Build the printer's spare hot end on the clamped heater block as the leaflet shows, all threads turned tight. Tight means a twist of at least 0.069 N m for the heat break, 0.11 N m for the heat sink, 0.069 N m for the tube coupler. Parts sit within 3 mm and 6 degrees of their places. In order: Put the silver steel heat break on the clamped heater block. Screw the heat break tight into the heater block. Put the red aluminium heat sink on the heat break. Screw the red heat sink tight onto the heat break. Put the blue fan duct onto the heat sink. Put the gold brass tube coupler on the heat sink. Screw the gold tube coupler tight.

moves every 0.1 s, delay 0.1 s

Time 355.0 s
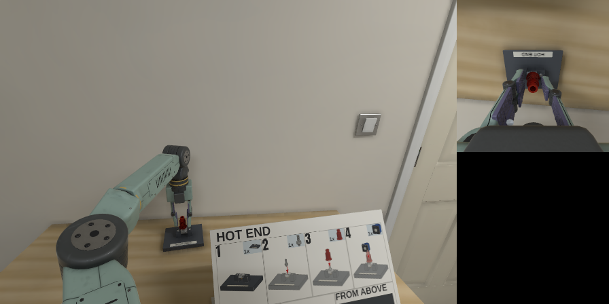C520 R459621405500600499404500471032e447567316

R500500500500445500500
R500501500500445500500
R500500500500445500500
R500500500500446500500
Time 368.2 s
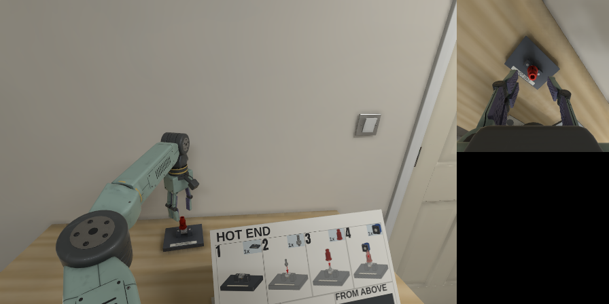C520 R459610405500600501553500585055e449565316

R500501500500453500500
R501501500500456500500
R506500499500470500500
R514499497500485500500
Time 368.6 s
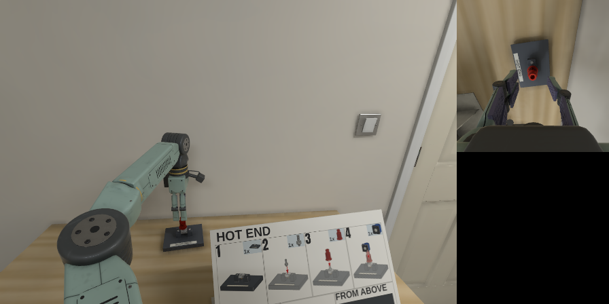C520 R459610405499600500487500599055e449565317

R528499495500489500500
R541500494500486500500
R549500493500484500500
R554499492500482500500
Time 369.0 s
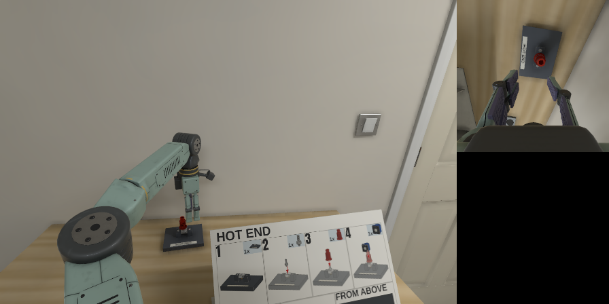C520 R470610403499600500465500594055e450563317

R554499492500481499500
R555500492500481499500
R554500492500481500500
R554499492500482500500
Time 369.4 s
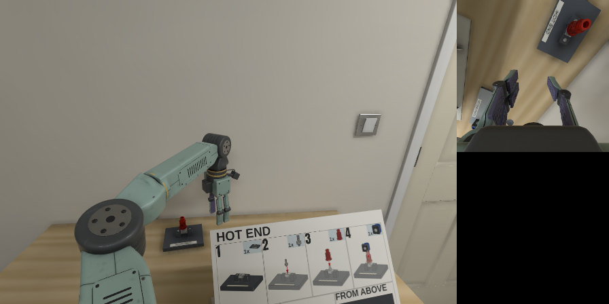C520 R494610400499600500440499580055e455561320

R556499492500481499500
R555500492500481499500
R554500492499481500500
R556499491500481500500
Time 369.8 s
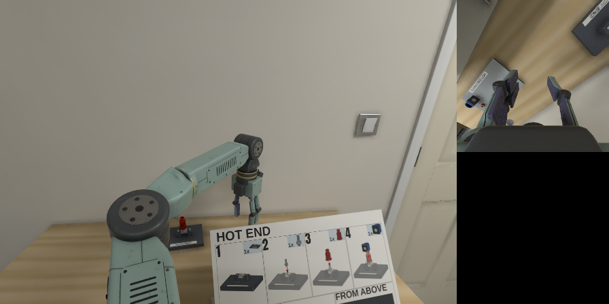C520 R517610397499600500421499561055e465559324

R556499492500481499500
R554499492500481499500
R553500492500481500500
R556499491500481500500
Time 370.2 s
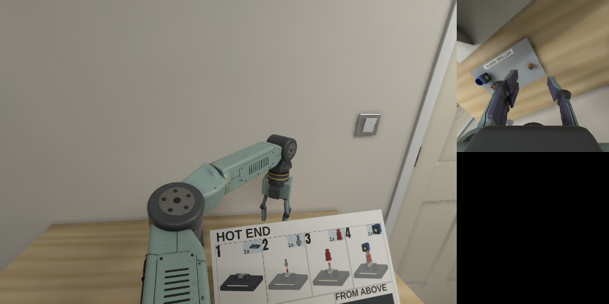C520 R541610394500600499407500536055e480558328

R556499491500481500500
R555500492501481500500
R550500493501483500500
R546500493500485499500
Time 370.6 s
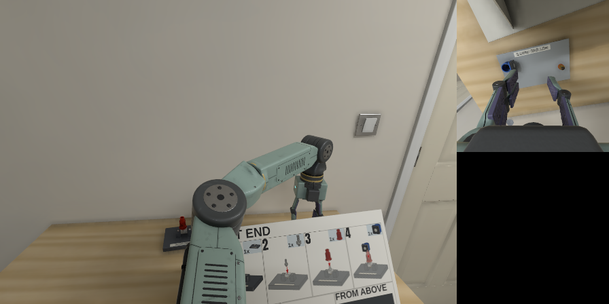C520 R565609390499600499400499508055e498558331

R533500495500489499500
R520500497501493500500
R508499499501497500500
R503499500
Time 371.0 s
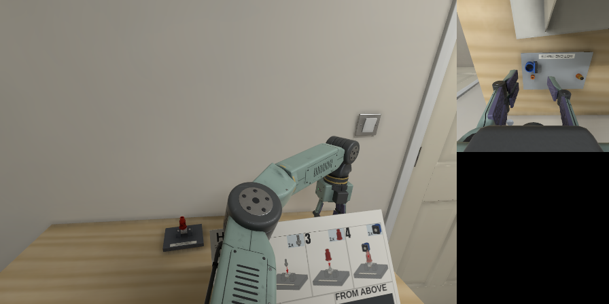C520 R580609388499600499400499491055e512559330

hold
hold
Re499496498
Re501490496
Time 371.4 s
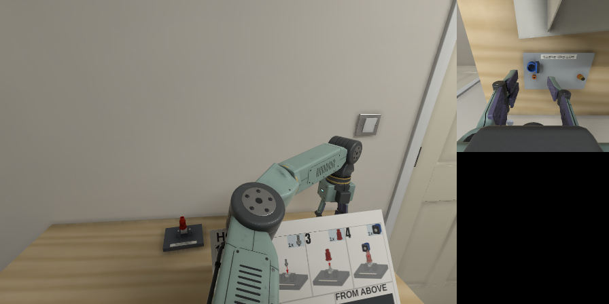C520 R581609388500600499400500490055e513559330

Re503485494
R500500500e504482492
Re505483492
Re507483491
